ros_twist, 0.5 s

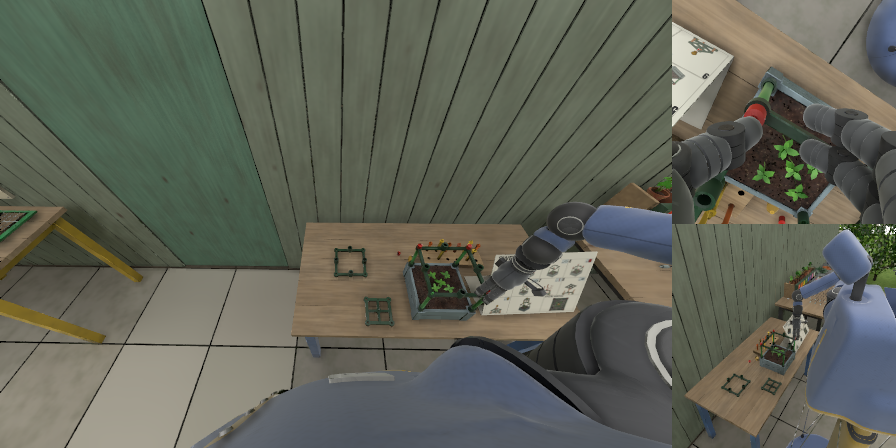R 324 -621 290, 0 -2 -100, -25 97 -2, 30, tips 0 -29 178, 15 24 178, -15 24 178. Base. Camera 128 -29 1036, 64 -15 -76, -23 -97 -1

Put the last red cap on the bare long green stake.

twist: {linear: {x: 0.108, y: 0.033, z: 0.004}, angular: {x: 0.02, y: 0.01, z: 0.00}}
gripper: {position: 0.029}
thumb: {thumb_x: 0.000, thumb_y: 0.004, thumb_z: -0.003}
index: {index_x: 0.000, index_y: 0.000, index_z: 0.000}
middle: {middle_x: 0.000, middle_y: 0.000, middle_z: 0.000}
cmd_vel: {linear: {x: 0.000, y: 0.000}, angular: {z: 0.000}}
